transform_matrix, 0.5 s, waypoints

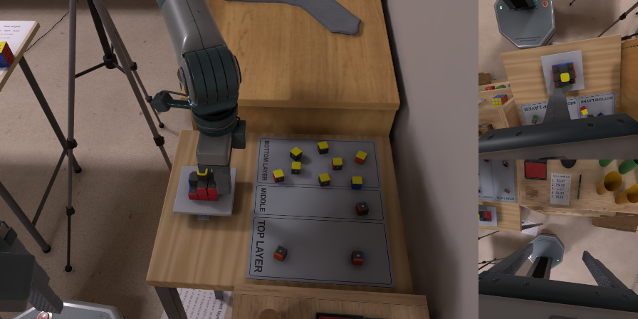R 422 -131 1196, 0 0 -100, 0 -100 0, 128. L 505 282 929, 0 -1 -100, -8 100 -1, 0. Base. Camera 648 -196 1603, -14 62 -77, 98 17 -5
right matrix: 1.000 -0.001 -0.002 0.422 -0.001 -1.000 -0.002 -0.131 -0.002 0.002 -1.000 1.196; gripper: 0.128
left matrix: -0.997 -0.077 -0.001 0.505 -0.077 0.997 -0.005 0.282 0.002 -0.005 -1.000 0.929; gripper: 0.000
base: 0.000 0.000 0.000

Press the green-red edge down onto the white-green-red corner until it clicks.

right matrix: 1.000 -0.001 -0.001 0.422 -0.001 -1.000 -0.001 -0.131 -0.001 0.001 -1.000 1.196
left matrix: -0.997 -0.078 -0.002 0.505 -0.078 0.997 -0.004 0.282 0.002 -0.004 -1.000 0.938
